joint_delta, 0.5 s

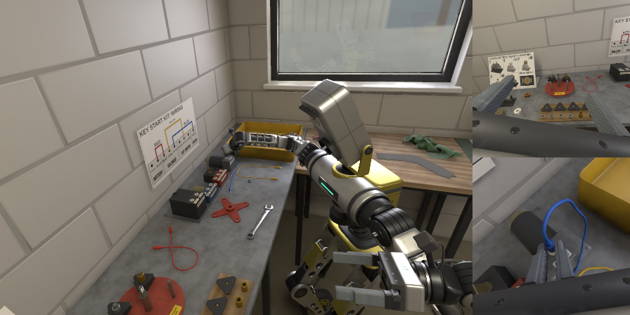R joints -41 67 54 105 -144 85 -117, 318 -679 109, 22 -66 -71, -95 -32 0, 12. L joints -11 61 74 126 -68 73 -26, 326 370 384, 85 -51 -12, -51 -78 -35, 110. Torso joints 369. Base. Camera 573 646 839, -20 -85 -49, -96 27 -8

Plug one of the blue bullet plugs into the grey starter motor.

R495495469492488470520488 L500503498501499497502500 B500500500
